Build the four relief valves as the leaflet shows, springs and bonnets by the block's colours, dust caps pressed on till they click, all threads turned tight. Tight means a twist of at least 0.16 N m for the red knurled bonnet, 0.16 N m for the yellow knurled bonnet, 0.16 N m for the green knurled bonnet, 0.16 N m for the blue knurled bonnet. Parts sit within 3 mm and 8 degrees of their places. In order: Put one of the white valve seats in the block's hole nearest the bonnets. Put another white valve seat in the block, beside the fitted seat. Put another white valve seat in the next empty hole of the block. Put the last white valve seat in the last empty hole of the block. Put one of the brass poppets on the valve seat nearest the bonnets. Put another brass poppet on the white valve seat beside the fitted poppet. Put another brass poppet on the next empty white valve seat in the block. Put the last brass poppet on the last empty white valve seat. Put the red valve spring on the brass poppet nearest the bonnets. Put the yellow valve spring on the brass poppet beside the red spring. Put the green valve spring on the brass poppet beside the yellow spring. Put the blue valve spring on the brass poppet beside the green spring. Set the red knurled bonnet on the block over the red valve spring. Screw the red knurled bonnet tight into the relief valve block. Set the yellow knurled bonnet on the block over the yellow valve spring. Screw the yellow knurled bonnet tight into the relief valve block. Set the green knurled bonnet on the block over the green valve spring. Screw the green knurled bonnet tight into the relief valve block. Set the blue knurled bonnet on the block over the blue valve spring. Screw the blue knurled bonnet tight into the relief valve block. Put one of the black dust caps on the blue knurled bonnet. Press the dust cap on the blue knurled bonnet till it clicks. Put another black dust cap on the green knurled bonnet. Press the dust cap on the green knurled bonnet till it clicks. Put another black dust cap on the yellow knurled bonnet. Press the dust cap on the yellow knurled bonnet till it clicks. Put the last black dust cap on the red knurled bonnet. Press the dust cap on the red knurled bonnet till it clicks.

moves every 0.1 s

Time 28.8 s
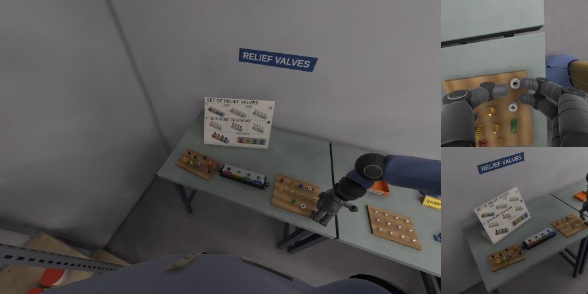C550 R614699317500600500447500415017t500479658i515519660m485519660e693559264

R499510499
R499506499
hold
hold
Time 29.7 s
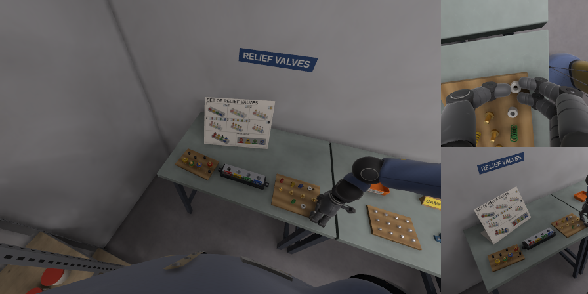C550 R614702316500600500447500415010t500483658i515516660m485515660e692561265

Rt500504500i500495500m500495500
Rt500498500i500500499m500495500
Ri500500499m500495500
Rm500494499
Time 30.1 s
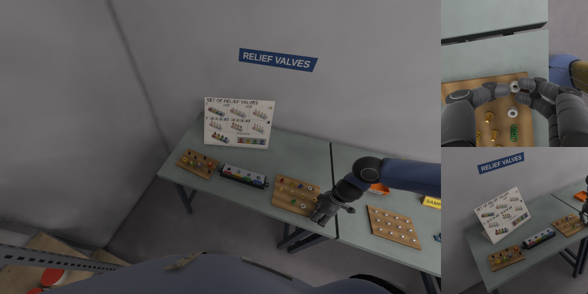C550 R614702317500600500447500415009t500482659i515515660m485511660e692561265

Rt500501499m500499499
R498497499t500503499i500499500
R497490500
R493483503
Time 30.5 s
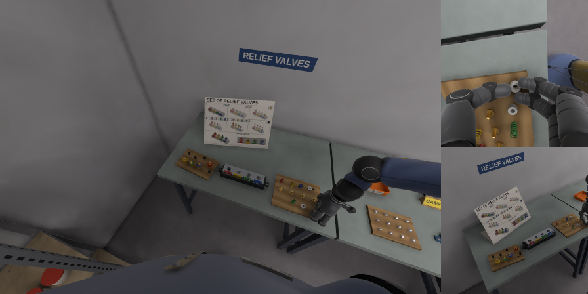C550 R613700317500600500447500415008t500483658i515516660m485511660e692560265

R480479511i500497499m500499500e495493520
R465480519t500501500e487493543
R453485527
R446491532
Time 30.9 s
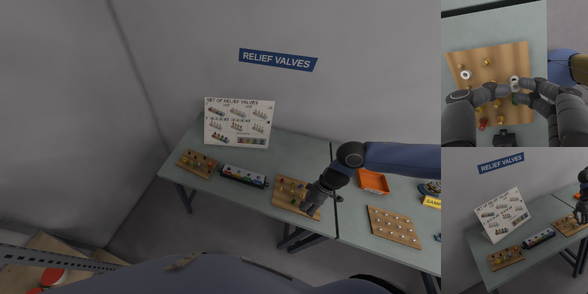C550 R598693326500600500447500415007t500483659i515515660m485510660e687558282

R444496532
R444496532e463503566
R444495531e459502563
R444495531e458501558
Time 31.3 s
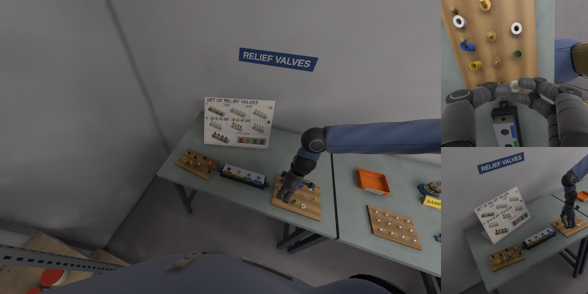C550 R575691340500600500447500415007t500483659i515515660m485510660e671559311

R444496531
R444496532
R444496532
R444496532e453501542
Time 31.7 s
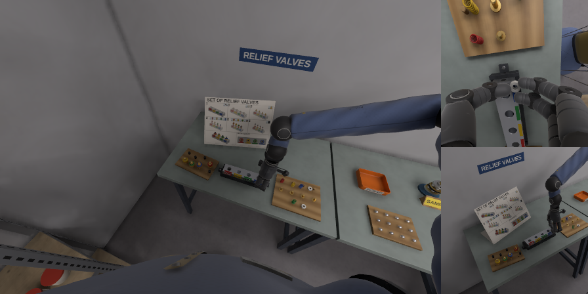C550 R551690353500600500447500415007t500483659i515515660m485510660e650561334

R446496531501499500500
R449496529
R455498524
R464499520
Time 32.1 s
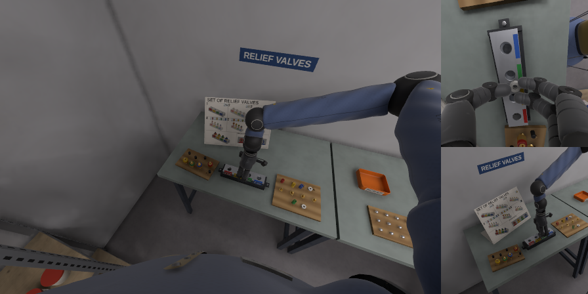C550 R531690365501600500448500414007t500483659i515515660m485510660e630561349

R474500514m500501500e477502513
R482501509e486501508
R490502505
R495503502
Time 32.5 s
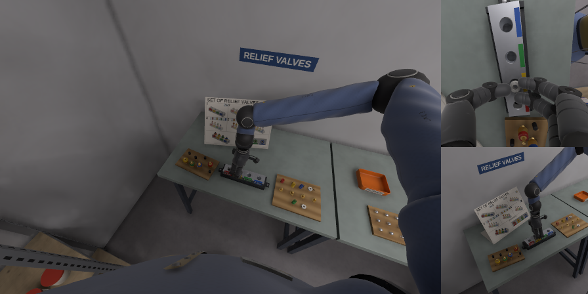C550 R525691369500600500448500414007t500483659i515515660m485510660e622562353

R498501500
hold
hold
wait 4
R499500499
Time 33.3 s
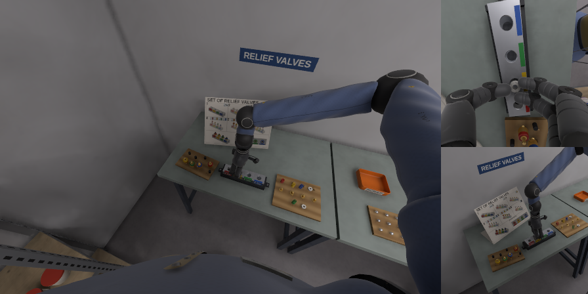C550 R525691369500600501448501414007t500483659i515515660m485510660e622563353

R499502499499500500500
R499503500
R499504500
R499504499
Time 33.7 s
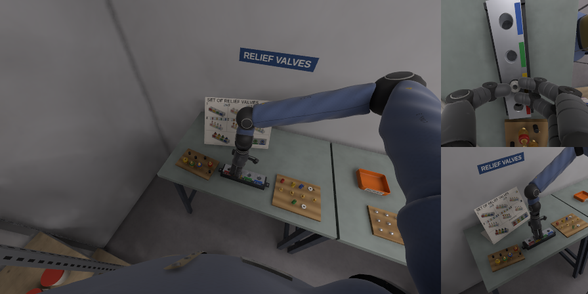C550 R525693369500600499448500415007t500483659i515515660m485510660e622564353

R499504499
R499503499
R499499499
hold
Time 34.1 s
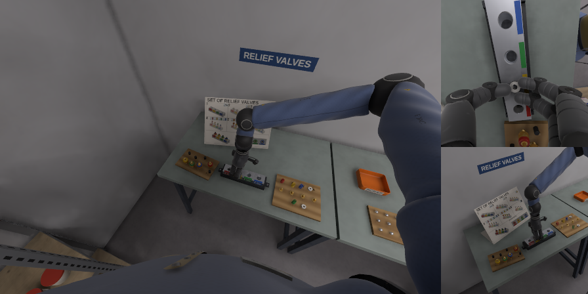C550 R524694369500600500448500414008t500483659i515515660m485510660e622565353

hold
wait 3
R499498499
R499497499
R498497500
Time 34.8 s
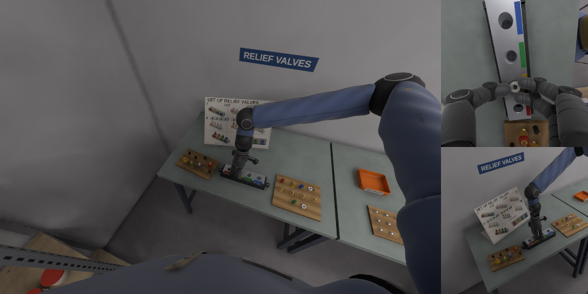C550 R525694369500600500448500414008t500483659i515515660m485510660e622565353

hold
R498498500
hold
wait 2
R499500499
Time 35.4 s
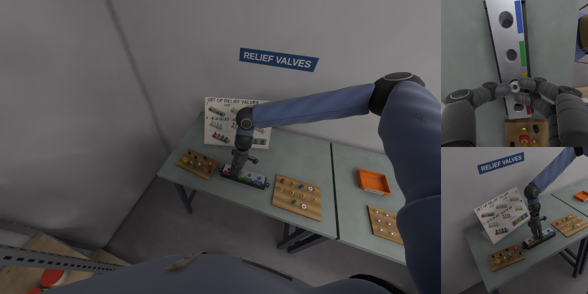C550 R524694370500600500448500414008t500483659i515515660m485510660e621564353

R499502499
R499503499
R499498499
hold
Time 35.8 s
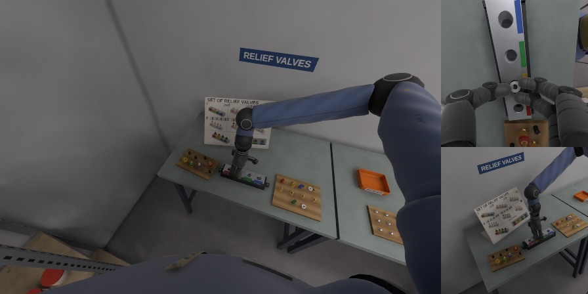C550 R524694370500600500448500414008t500483659i515515661m485511660e621565353

hold
hold
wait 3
R499498499
R499497499
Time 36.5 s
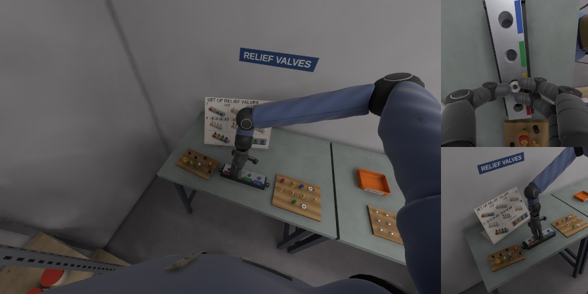C550 R524694369500600500448500414008t500483659i515515661m485511660e622565353

R500497500
hold
hold
hold
R499500499
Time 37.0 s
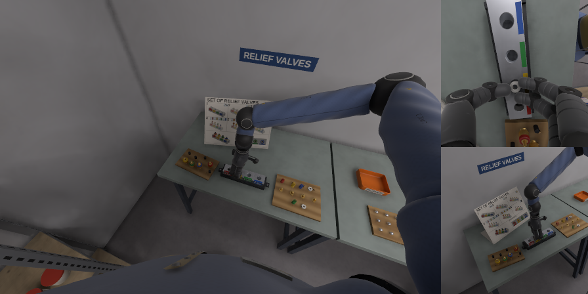C550 R525693370500600500448500414008t500483659i515515661m485511660e622564353

R499502499
R499504499
R499498499
hold
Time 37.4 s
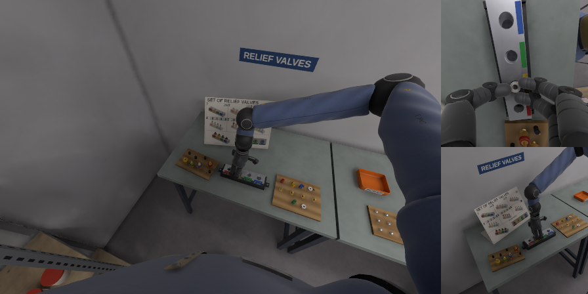C550 R525694370500600500448500414008t500483659i515516661m485511660e622565353

hold
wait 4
R499498499
R499497499
hold
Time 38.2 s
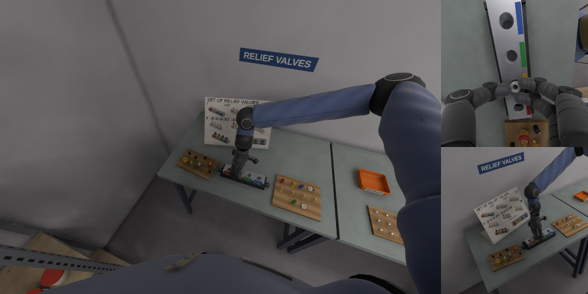C550 R525693369500600500448500414008t500483659i515516661m485511660e622564353

hold
hold
R499500499
R499502499
R499504499
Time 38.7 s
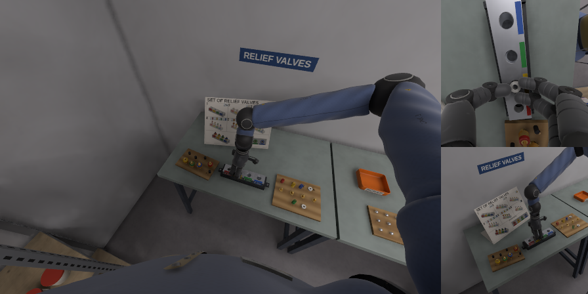C550 R525694369500600500448500414008t500483659i515516661m485511660e622565353

R499504500
R499498499
hold
hold
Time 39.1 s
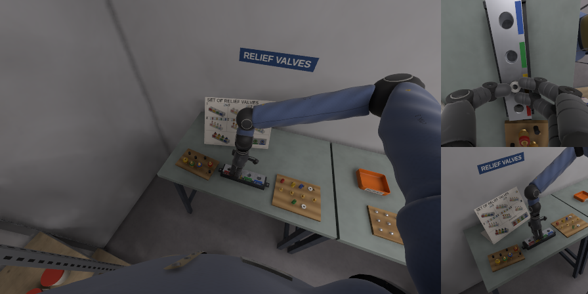C550 R525694369500600500448500414008t500483659i515516661m485511660e622565353

hold
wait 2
R499499500
R499500500
R499501500
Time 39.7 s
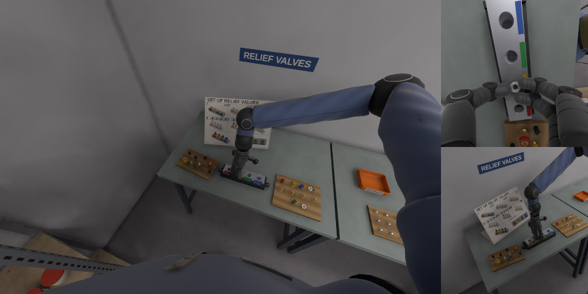C550 R525694370500600500448500414008t500483659i515516661m485511660e622565353

R498502500
R498503499
R499499499
hold
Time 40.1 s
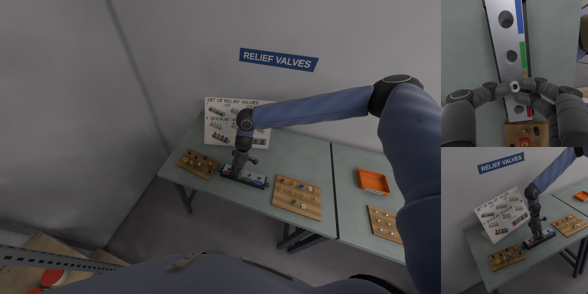C550 R525695370500600500448500414008t500483659i515516661m485511659e622566353

hold
hold
hold
hold
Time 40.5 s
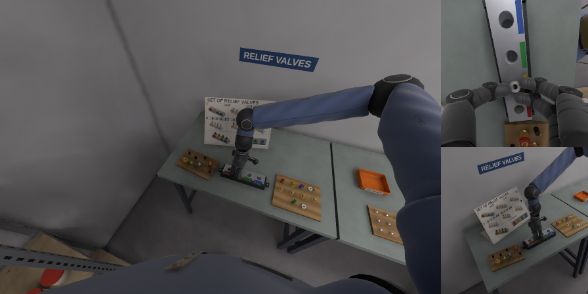C550 R525695370500600500448500414008t500483659i515516661m485511659e622566353

R498498500
R498497499
hold
R499498498
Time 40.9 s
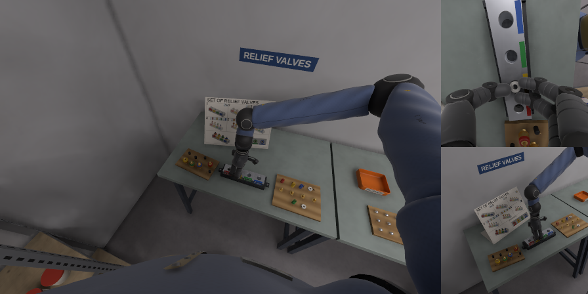C550 R524694369500600500448500414008t500483659i515516661m485511660e622565353

hold
R500499498
hold
R499499499
